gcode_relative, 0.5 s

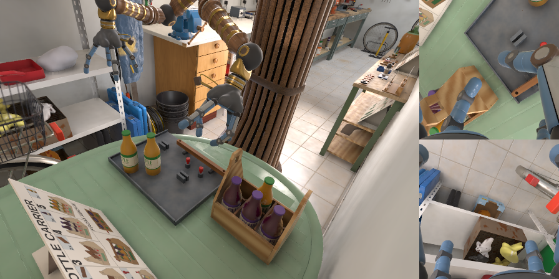R 695 -332 942, 8 5 -100, 98 -21 7, 195, tips 0 -110 179, 109 0 179, 0 109 179, -109 0 179. L 627 310 935, 56 9 -82, 15 -99 0, 42, tips 0 31 179, 142 0 161, 0 -31 178, -146 0 157. Base. Camera 1031 762 1384, -54 -59 -60, -78 62 10

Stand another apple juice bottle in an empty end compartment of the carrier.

T2 G91 G1 X75.2 Y-91.9 Z-5.0 A0.1 B0.1 C-9.3 S42.0
